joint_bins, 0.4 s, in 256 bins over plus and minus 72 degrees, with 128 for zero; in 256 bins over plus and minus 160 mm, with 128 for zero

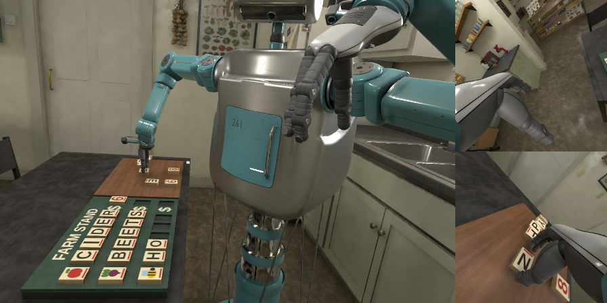R joints 60 102 -116 111 -138 63 -21, 114 -615 791, 0 1 -100, -52 -85 -1, 60, tips 15 9 124, 21 84 125, 4 84 126. L joints 67 73 -17 131 82 -106 46, 387 339 1183, 0 0 -100, -100 0 0, 96, tips 15 12 123, 21 -106 124, 4 -106 125. Torso joints 321. Base. Camera 709 509 1234, -68 -69 -27, -73 68 9

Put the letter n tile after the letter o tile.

127 124 126 125 127 126 131 129 128 132 128 128 123 128 128 123 128 128 128 128 128 128 128 128 255 128 128 128 128 128 128 128 128 128 128 128 128 128
